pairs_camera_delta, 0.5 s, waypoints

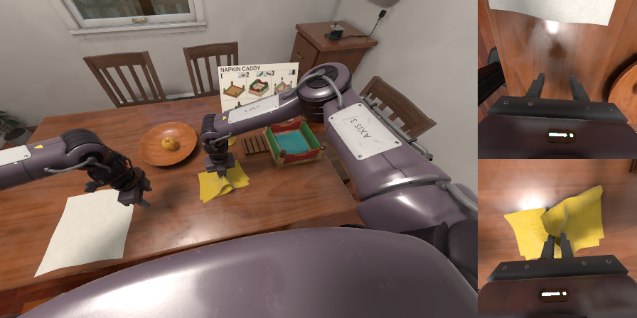R -74 67 701, 0 56 83, 97 -21 14, 12. L -335 138 583, 0 56 83, -21 -81 54, 51. Base. Head -12 56. Camera 671, 0 -56 -83

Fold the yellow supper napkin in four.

R: position x=+0 y=+0 z=+0 rotation rx=-0.1 ry=+0.0 rz=+0.0 grip=-5 | base forward=+0 left=+0 turn_left=+0.0
